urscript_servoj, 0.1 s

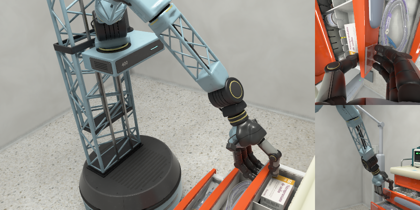R joints 38 57 33 103 65 -18 92, 845 -161 784, 53 -5 -85, -84 9 -53, 34, tips 0 -30 176, 30 27 178, 0 28 178, -30 28 178. Torso joints 489. Camera 1072 -888 1479, -57 64 -51, 78 61 -10
servoj([0.6554, 0.9864, 0.5758, 1.8026, 1.1326, -0.3177, 1.6023])
rq_move(197)
set_thumb([0.000, -0.030, 0.176])
set_index([0.030, 0.027, 0.178])
set_middle([0.000, 0.028, 0.178])
set_ring([-0.030, 0.028, 0.178])
set_torso([0.489])

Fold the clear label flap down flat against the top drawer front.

servoj([0.6566, 0.9871, 0.5774, 1.8025, 1.1295, -0.3187, 1.6044])
rq_move(229)
set_thumb([0.000, -0.009, 0.169])
set_index([0.030, 0.018, 0.175])
set_middle([0.000, 0.018, 0.175])
set_ring([-0.030, 0.019, 0.175])
